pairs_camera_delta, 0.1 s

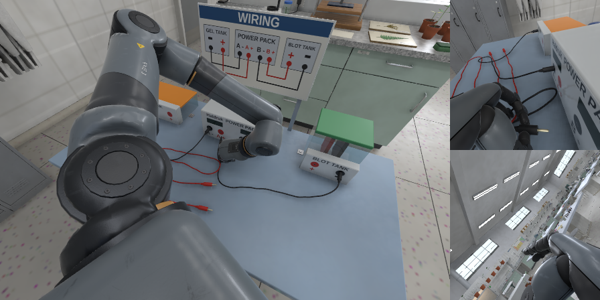R 375 -144 126, 8 -82 56, 99 -1 -16, 96, tips 17 -13 122, 29 106 123, 6 107 125, -18 107 121. L 28 16 690, 13 33 93, 99 6 -16, 1, tips 16 -33 107, 25 -56 109, 6 -45 63, -14 -43 56. Base. Head 49 49. Camera 568, 0 -66 -75

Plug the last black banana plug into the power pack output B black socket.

R: position x=+0 y=+0 z=+0 | L: position x=+4 y=-8 z=+6 rotation rx=-2.5 ry=-2.2 rz=-1.8 grip=-1 thumb thumb_x=+2 thumb_y=-6 thumb_z=-2 index index_x=+0 index_y=+4 index_z=-2 middle middle_x=+0 middle_y=+0 middle_z=+0 ring ring_x=+0 ring_y=+1 ring_z=+0 | base forward=+0 left=+0 turn_left=+0.0 | head pan=-0.2 tilt=+0.0
